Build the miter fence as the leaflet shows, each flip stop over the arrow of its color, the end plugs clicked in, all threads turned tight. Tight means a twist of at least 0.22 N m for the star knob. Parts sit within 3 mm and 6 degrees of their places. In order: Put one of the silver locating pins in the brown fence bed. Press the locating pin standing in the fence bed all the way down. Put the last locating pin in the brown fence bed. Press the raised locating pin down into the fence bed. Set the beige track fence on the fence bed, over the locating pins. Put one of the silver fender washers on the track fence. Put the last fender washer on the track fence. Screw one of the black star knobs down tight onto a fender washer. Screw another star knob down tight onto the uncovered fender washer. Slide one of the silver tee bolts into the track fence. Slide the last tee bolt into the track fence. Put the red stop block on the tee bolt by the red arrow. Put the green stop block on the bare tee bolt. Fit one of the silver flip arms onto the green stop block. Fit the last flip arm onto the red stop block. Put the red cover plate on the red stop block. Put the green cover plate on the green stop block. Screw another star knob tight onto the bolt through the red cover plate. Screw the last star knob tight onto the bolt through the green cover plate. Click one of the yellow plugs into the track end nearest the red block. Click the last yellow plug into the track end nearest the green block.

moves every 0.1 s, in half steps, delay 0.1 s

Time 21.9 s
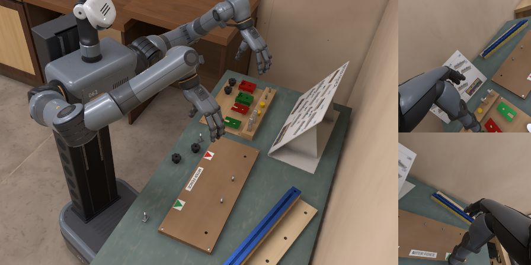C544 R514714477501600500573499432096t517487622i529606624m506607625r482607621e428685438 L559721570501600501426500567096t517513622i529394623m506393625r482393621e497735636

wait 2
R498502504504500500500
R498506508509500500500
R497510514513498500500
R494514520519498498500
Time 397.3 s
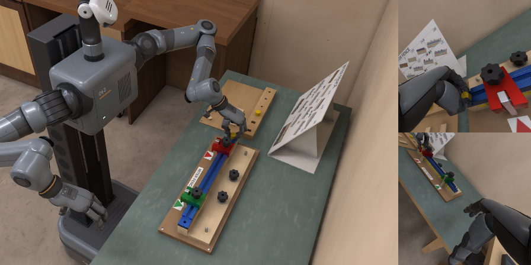C544 R429747412500600499600500491096t517487622i529606623m506607625r482607621e333733453 L548776530504600500401504513013t516467623i525438624m506438625r486457556e515724623

Lt500501500i500499500m500499500
Lt500501500i500498500m500498500
Lt500500499i500498499m500498499
Lt500501499i500497500m500497500
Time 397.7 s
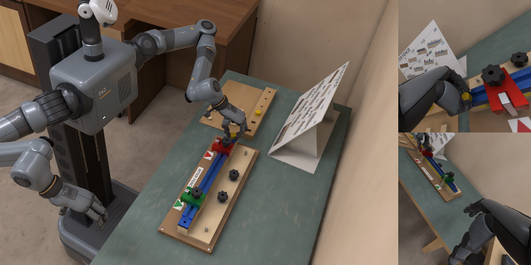C544 R429747412500600499600500491096t517487622i529606623m506607625r482607621e333733453 L548776529505600500401505513019t516471624i525436625m506436625r486457556e515724623

Lt500506499i501494500m500494499r500502504
Lt501506500i500496500m500496500r500503506
Lt501504501r500503507
Lt501500501r500501506
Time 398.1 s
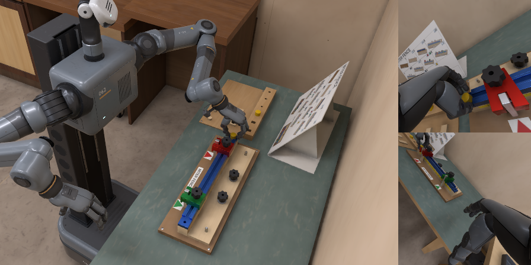C544 R429747412500600499600500491096t517487622i529606623m506607625r482607621e333733453 L548775529505600500401505513029t517476623i526431624m506431625r487459561e515724623

Lr500500504
hold
Lt500499500
Lr500500501
hold
L500486500t500504500i500495501m500496500
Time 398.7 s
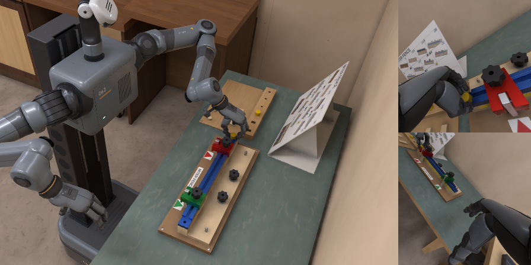C544 R429747412500600499600500491096t517487622i529606623m506607625r482607621e333733453 L548775529505600500401505513028t517476624i526431624m506431625r487460566e515724623

L500462500
L512454520500492500500i500496500
L533464553502478501500e482460527
L548478577501468503500e472452537
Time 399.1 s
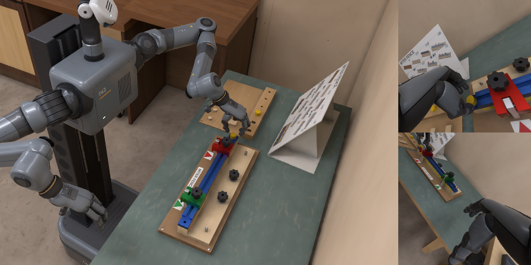C544 R429747412500600499600500491096t517487622i529606623m506607625r482607621e333733453 L549769531505600500401505511036t517479624i526427625m506427625r487460567e515721624

L555490585501466503500
L558498588501464503500
L558500588499462502500
L556502588500464500500
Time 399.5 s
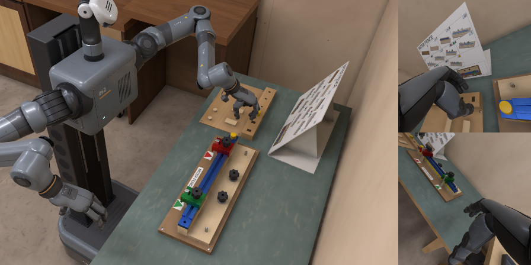C544 R429747412500600499600500491096t517487622i529606623m506607625r482607621e333733453 L560766549503600501401503485036t517479624i526427624m506427625r487460567e508712632

L556504588502464501500
L553516584501466503500
L553534577499468502500
L539550559500474500500
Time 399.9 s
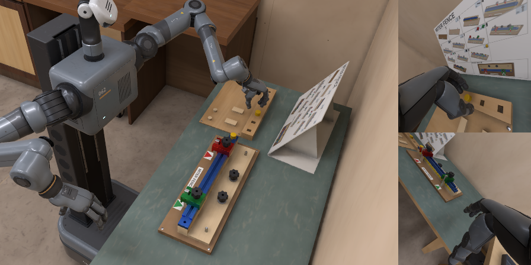C544 R429747412500600499600500491096t517487622i529606623m506607625r482607621e333733453 L572767568501600501409502459036t517479624i526427624m506427625r487460567e504708636

L520554531500486500500
L506542510
L499518502
hold
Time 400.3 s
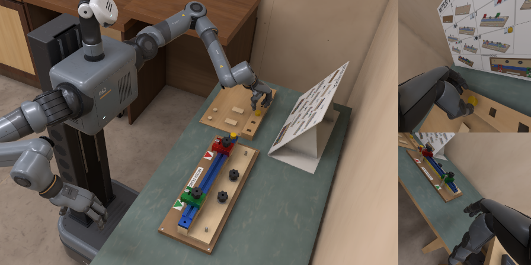C544 R429747412500600499600500491096t517487622i529606623m506607625r482607621e333733453 L578777577500600501414501448037t517479624i526427624m506427625r487460567e504711636

hold
hold
hold
L501516498
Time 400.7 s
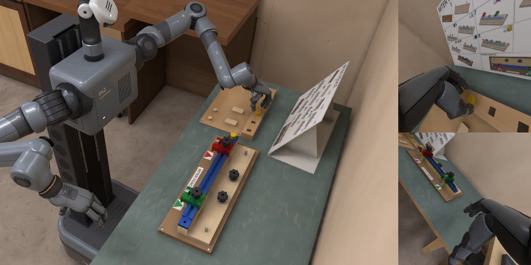C544 R429747412500600499600500491096t517487622i529606623m506607625r482607621e333733453 L578778577501600501414501449037t517479624i526427624m506427625r487460567e504711636

L501530498
L500536500
L501532503498498499500
L500520500
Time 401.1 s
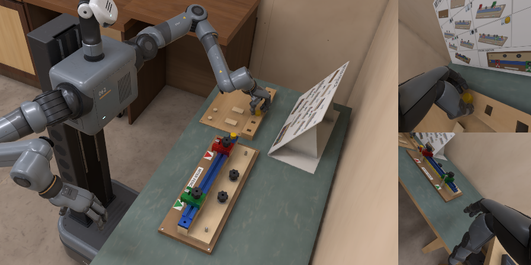C544 R429747412500600499600500491096t517487622i529606623m506607625r482607621e333733453 L578784577501600501414501449037t517479624i526427624m506427625r487460567e505714635

L500506500
hold
hold
Lt500493500i500504500m500506500
hold
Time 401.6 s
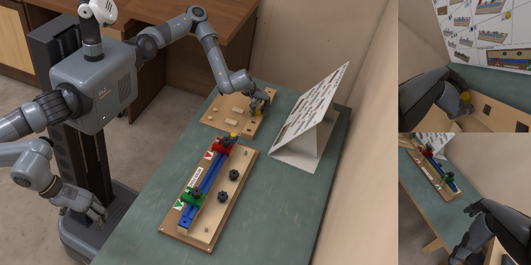C544 R429747412500600499600500491096t517487622i529606623m506607625r482607621e333733453 L578785577501600500415501448036t517479624i526427624m506427625r487460567e505715635

Li500504500
Lt500495500i500504500m500506500
Lt500496500i500504500m500506500
Lt500496500i500504500m500506500
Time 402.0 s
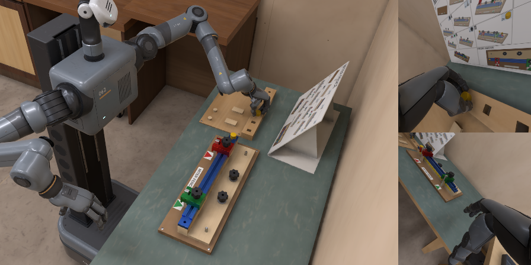C544 R429747412500600499600500491096t517487622i529606623m506607625r482607621e333733453 L578785577501600500415501448022t517472624i525432624m506434625r487460567e505715635

Li500504500m500501499
Lt500500499i500504500m500500499
Li500504500
Li500505500
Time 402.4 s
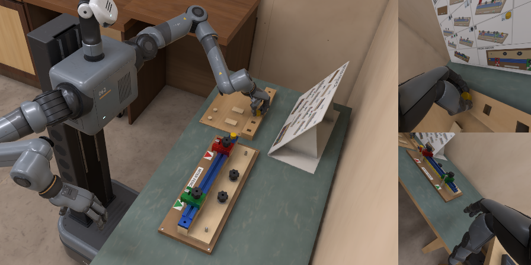C544 R429747412500600499600500491096t517487622i529606623m506607625r482607621e333733453 L578785577501600500415501448019t517471624i525436625m506435625r487460567e505715635

Lt500494499i500501499m500502499
Lt501488497i500503498m500505498r500500498
Lt502482495i500505498m500508497r500500497
Li499507498
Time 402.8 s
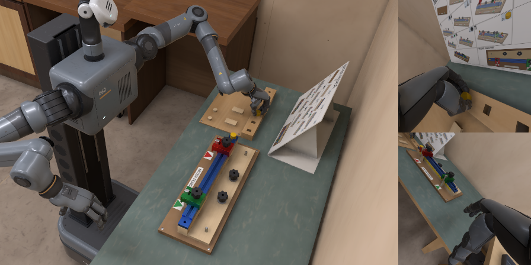C544 R429747412500600499600500491096t517487622i529606623m506607625r482607621e333733453 L578785577501600500415501448016t517469623i525437624m506436624r487460566e505715635

L500486500t501489497i500506499m500507498r500500497
L500462500r500500497
L500432496502502501500e495466502
L497410485502506501500r500500497
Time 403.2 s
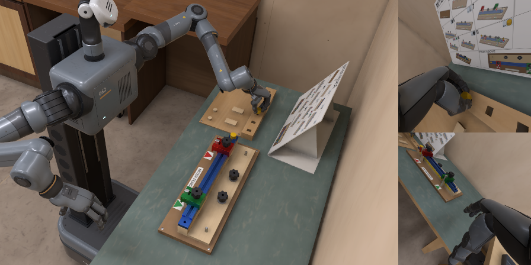C544 R429747412500600499600500491096t517487622i529606623m506607625r482607621e333733453 L578780576501600500414501448016t517468623i525437625m506436625r487460562e505713636

L492406467500512500500
L487414446500520500500
L483428428500526500500m500507497r500499498
L480442413502530501500
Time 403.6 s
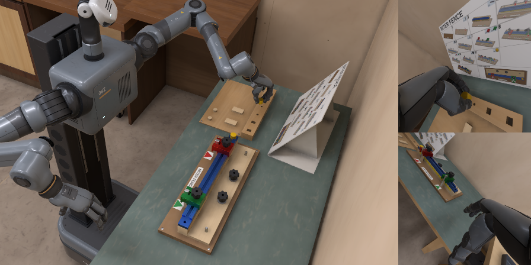C544 R429747412500600499600500491096t517487622i529606623m506607625r482607621e333733453 L576760567501600500409501458016t517468623i525437625m506436625r487460559e504708635

L475458404502532501500
L474472399500534500500r500499498
L472480398498534499500e539522450
L470488397498532499500e539520446
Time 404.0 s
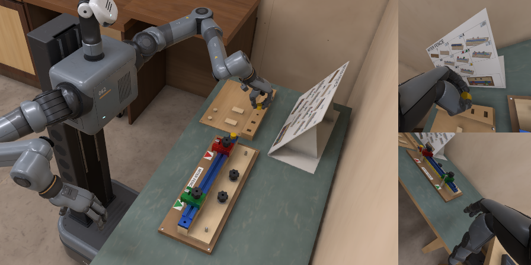C544 R429747412500600499600500491096t517487622i529606623m506607625r482607621e333733453 L570752546501600501402501482016t517468623i525437625m506436625r487458557e512712627

L467494398500530500500
L465498398500530500500
L464500400500530500500
L462498399497528501500
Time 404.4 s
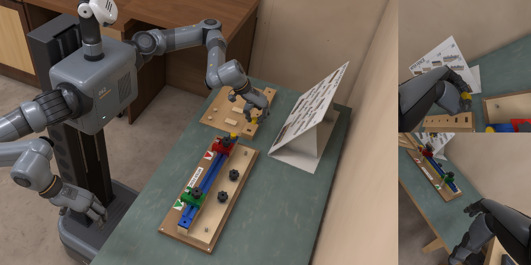C544 R429747412500600499600500491096t517487622i529606623m506607625r482607621e333733453 L563752523500600501400500505016t517468623i525437625m506436625r487458556e521717614

L459500400497526501500e525514430
L456500403500526500500e521508430
L453500404500526500500e516508430
L450500405498524499500r500499500e513510423
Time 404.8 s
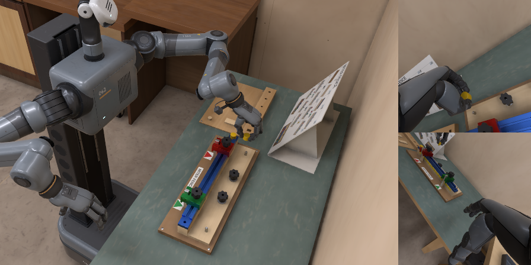C544 R429747412500600499600500491096t517487622i529606623m506607625r482607621e333733453 L554752501500600501403500525016t517468623i525437625m506436625r487458556e526720598

L447500407498522499500e508508423
L446502409500520500500e504504423
L443500410500520500500e499500423
L440500411497520501500i500506498e495500423
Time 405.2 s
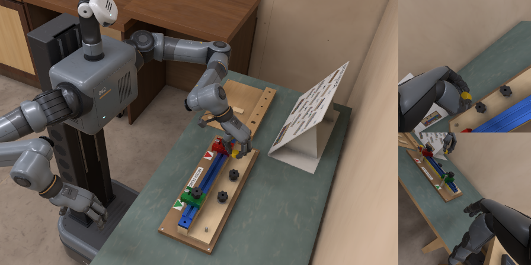C544 R429747412500600499600500491096t517487622i529606623m506607625r482607621e333733453 L543752481500600501408500540016t517468623i525437625m506436625r486457556e528722581

L438500412497518501500e490500423
L438502416500516500500e486494423
L436500415500514500500
L435500417498514499500t501488497
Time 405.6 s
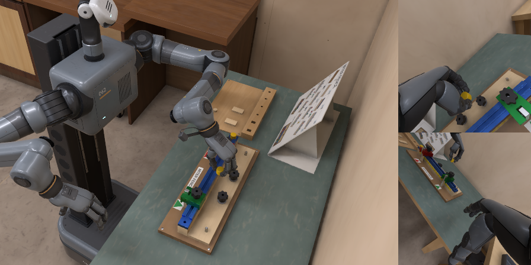C544 R429747412500600499600500491096t517487622i529606623m506607625r482607621e333733453 L529752461500600501415499552015t517469623i525437624m506436624r486457556e526721564

L434504419498512499500t501486496i500507498m500508497
L431510419498512499500t501485495i499508497m500509496
L432520422497510501500t501484495e461498428
L436536424497508501500e457504435
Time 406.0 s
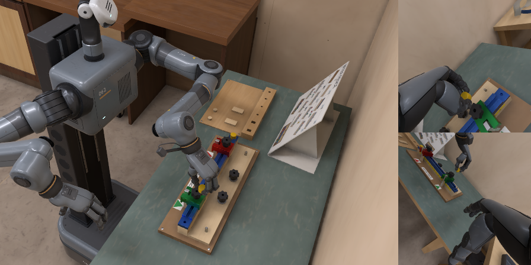C544 R429747412500600499600500491096t517487622i529606623m506607625r482607621e333733453 L515754443500600500420500560015t517468623i525438624m506436624r486457556e519720546

L448554439498506499500e461516448
L465568459498504499500e472526467
L481564479499502502500
L495544493
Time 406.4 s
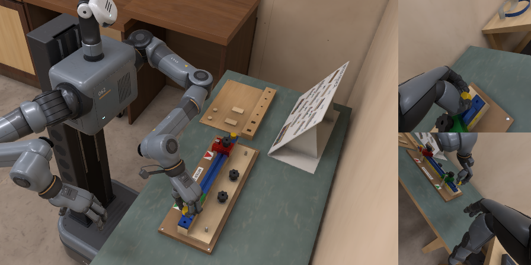C544 R429748412500600499600500491096t517487622i529606623m506607625r482607621e333733453 L505766431500600500422500563015t517468623i525438624m506436624r486457556e510723534

L500530500t501487496i500506498m500508497
L502522501t501489498i500505499m500506498
L500516500
Lt501489497
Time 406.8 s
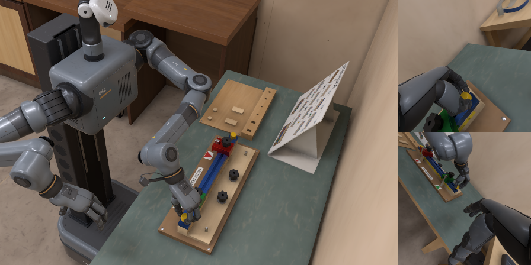C544 R429747412500600499600500491096t517487622i529606623m506607625r482607621e333733453 L505773430499600500422499563016t517469623i525438624m506436624r486457556e509727534

hold
hold
hold
hold
L499500502498500499500
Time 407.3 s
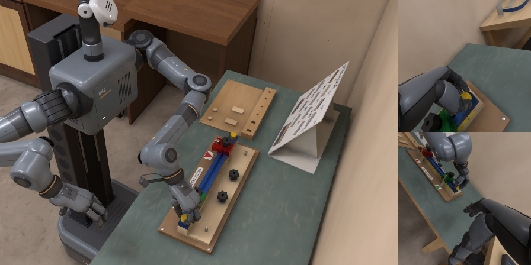C544 R429747412500600499600500491096t517487622i529606623m506607625r482607621e333733453 L505773430499600500422499563016t517469623i525438624m506436624r486457556e509727534

L501502503
L501504503497500501500
L502506501
L502508501
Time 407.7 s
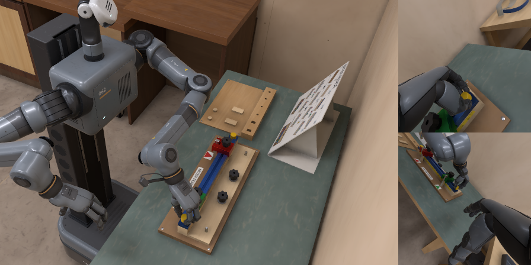C544 R429747412500600499600500491096t517487622i529606623m506607625r482607621e333733453 L504774430499600498422500563016t517469623i525438624m506436624r486457556e509728534

L502508501
hold
hold
L500500500
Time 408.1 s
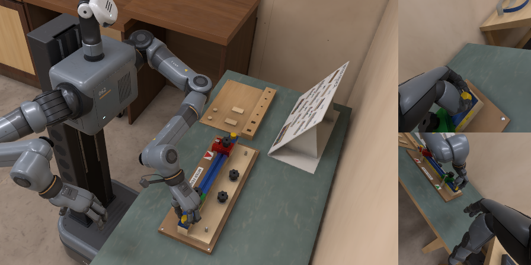C544 R429747412500600499600500491096t517487622i529606623m506607625r482607621e333733453 L505775431499600498422500563016t517469623i525438624m506436624r486457556e510729535

hold
hold
hold
Lt503479493i499510496m500511495r500500501
L499500502t504467486i499516494m500517492
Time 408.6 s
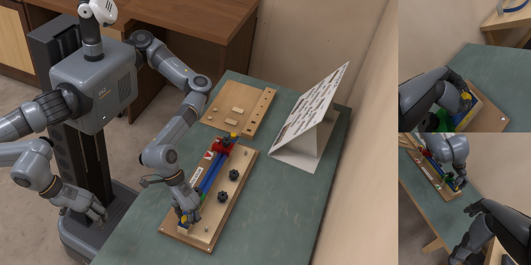C544 R429747412500600499600500491096t517487622i529606623m506607625r482607621e333733453 L505775430499600498422500563016t517469623i525438624m506436624r486457556e509729535

L499508502t505464483i499518493m500519491
L499514502t505464483i499518493m500519491
L499518502r500500499
L500522504t505463481i498520492m500521490
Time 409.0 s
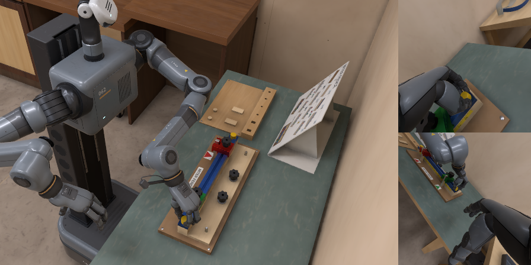C544 R429747412500600499600500491096t517487622i529606623m506607625r482607621e333733453 L505776431499600498422501563014t517467623i525438624m506436624r486457557e509729535

L500530504t506459477i498522490m500524488
L500536504t507455473i498525488m500526486
Lt508453470
L500534504
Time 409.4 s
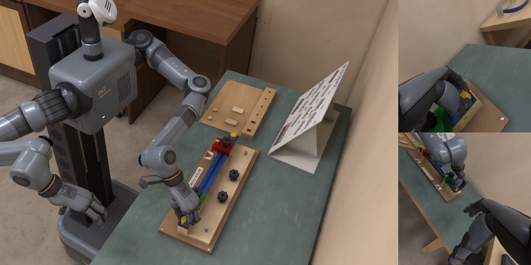C544 R429747413500600499600500491096t517487622i529606623m506607625r482607621e333733453 L504777431500600497422503563013t517466623i525438624m506436624r486457556e509730535

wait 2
L501528503
L501520503
L502514501
L502506501
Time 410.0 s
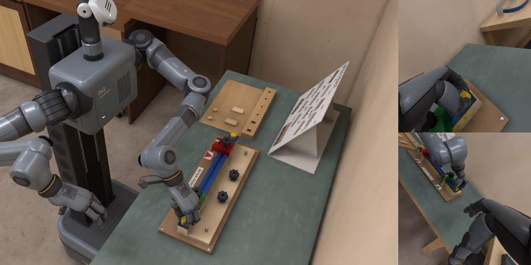C544 R429747413500600499600500491096t517487622i529606623m506607625r482607621e333733453 L504777431500600497422502563013t517465622i525438624m506435624r486457556e509730535

L503500499
L503494499
hold
L503494499
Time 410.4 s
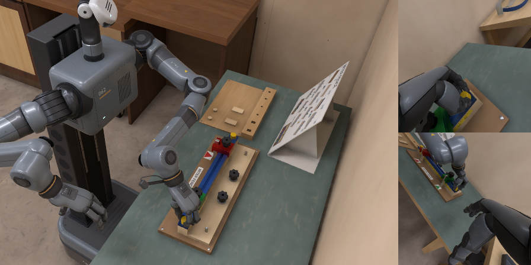C544 R429747412500600499600500491096t517487622i529606623m506607625r482607621e333733453 L504777431499600498422501563013t517466623i525438624m506435625r486457556e509730535

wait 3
Lt503473488i499513495m500514494
Lt500499500i500501500m500501500
Lt500501500i500499500m500499500
Lt500501500i500498500m500498500
Lt500500499i500498500m500498500
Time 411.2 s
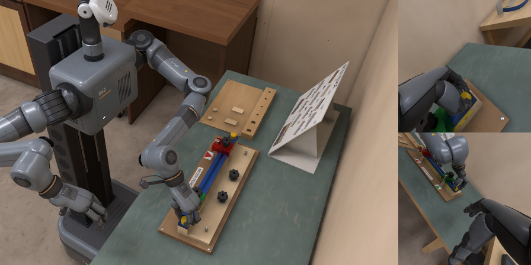C544 R429747412500600499600500491096t517487622i529606623m506607625r482607621e333733453 L505776430499600498422500563017t517469623i525437624m506435625r486457556e509730535

Lt500501499i500497500m500497500
Lt500508500i501493500m500494500r500501504
Lt500509500m500496500r500501505
Lt500507500i500497500m500499499r500501505
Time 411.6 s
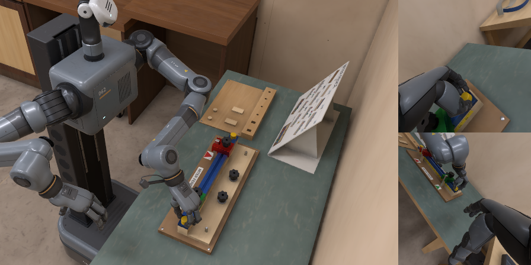C544 R429747412500600499600500491096t517487622i529606623m506607625r482607621e333733453 L505776430499600498422501563023t517471623i525433624m506431625r486457557e509730535

Lt500502500r500501505
Lm500501500r500501505
Lr500501504
Lt500499500r500501503
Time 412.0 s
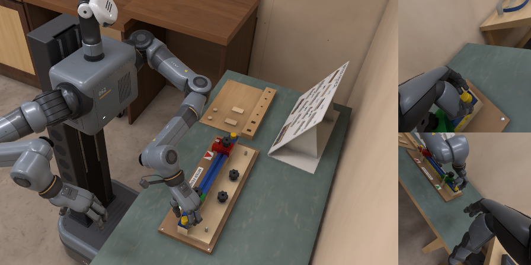C544 R429747412500600499600500491096t517487622i529606623m506607625r482607621e333733453 L505776430499600498422500563032t517478623i526430624m506430624r487459564e509730535

hold
hold
L499476502t500506501i501493501m500493500e504480500
L499450502t500511501i501489501m500489500
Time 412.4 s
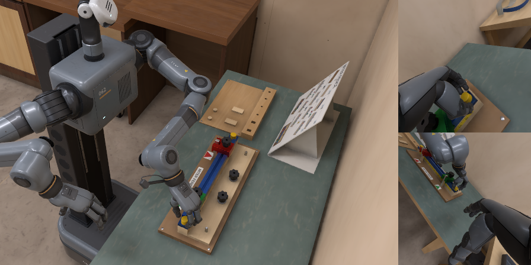C544 R429747412500600499600500491096t517487622i529606623m506607625r482607621e333733453 L505776431499600498422500563031t517477623i526430624m506430625r487460567e509730535

L499424502i501490500
L495408504t500506500
L489402512
L480408526503500499500e507456508
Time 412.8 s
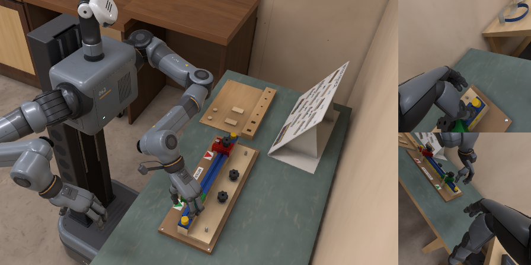C544 R429747412500600499600500491096t517487622i529606623m506607625r482607621e333733453 L504758431499600498422501563052t517487624i527419625m506419625r487460567e510722534

L464428544
L453450557
L455474556503500499500
L464494544
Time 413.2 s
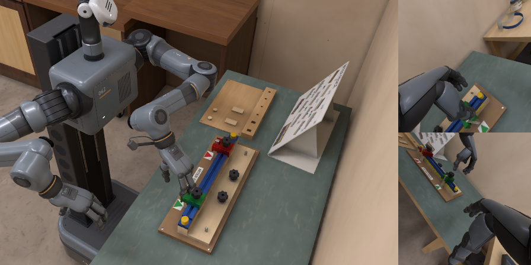C544 R429747412500600499600500491096t517487622i529606623m506607625r482607621e333733453 L495743441499600498422501563052t517487624i527419625m506419625r487460567e513716537

L478502525
hold
hold
hold
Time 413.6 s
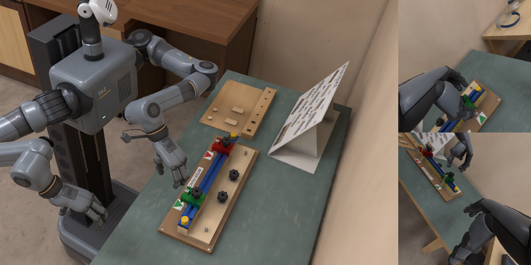C544 R429747412500600499600500491096t517487622i529606623m506607625r482607621e333733453 L492743445500600500422500563052t517487624i527419625m506419625r487460567e514716539

hold
hold
hold
hold
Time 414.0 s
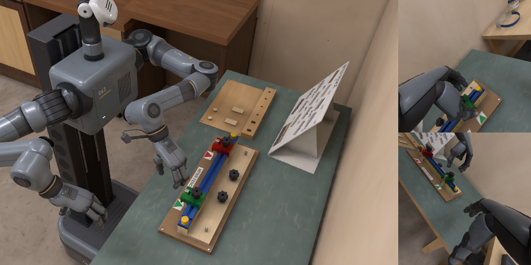C544 R429747412500600499600500491096t517487622i529606623m506607625r482607621e333733453 L492743445499600500422500563052t517487624i527419625m506419625r487460567e514716539

hold
hold
hold
hold
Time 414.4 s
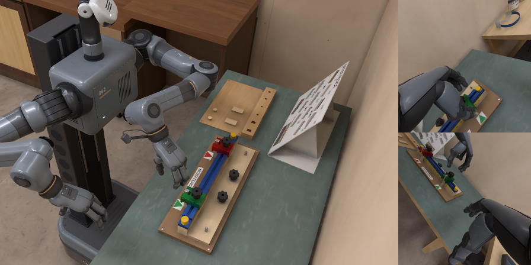C544 R429747412500600499600500491096t517487622i529606623m506607625r482607621e333733453 L492743445499600500422500563052t517487624i527419625m506419625r487460567e514716539

done
